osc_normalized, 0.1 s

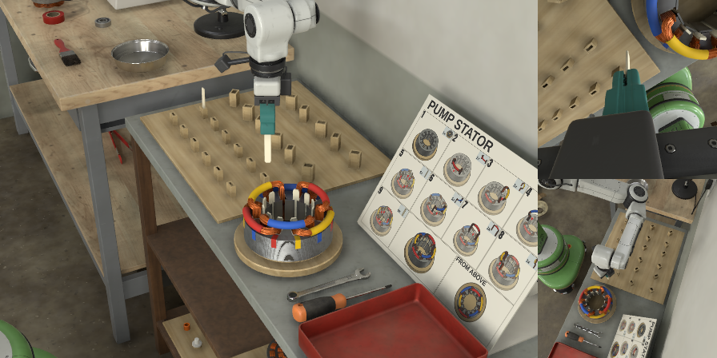R 623 -266 199, 0 1 -100, -55 -83 -1, 2. Base. Camera -132 -1470 1007, 44 71 -55, 84 -54 -1

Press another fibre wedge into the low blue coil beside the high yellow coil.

[-0.024, -0.128, -0.001, -0.005, 0.004, 0.076, 1.00, 0.000, 0.000, 0.000]
